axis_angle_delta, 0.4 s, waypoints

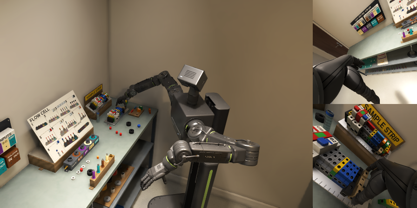R 386 -679 55, 1 -1 -100, 84 -54 2, 52, tips 12 -5 105, 12 83 106, 5 37 53, -9 36 47, -18 35 43. L 362 465 351, 0 0 -100, -100 0 0, 81, tips 13 10 103, 18 -89 104, 3 -90 105, -11 -90 102, -24 -88 86. Base. Camera 589 1232 1193, -22 -84 -49, -97 21 8

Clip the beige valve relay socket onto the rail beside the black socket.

right position: 0.3 0.3 -0.9; gripper: 3.7; thumb: 0.0 2.1 0.2; index: 0.0 -1.7 0.3; middle: 0.0 0.0 0.0; ring: 0.0 -0.1 0.0; little: 0.0 0.0 0.0
left position: 0.0 0.0 0.0
base: 0.0 0.0 0.0
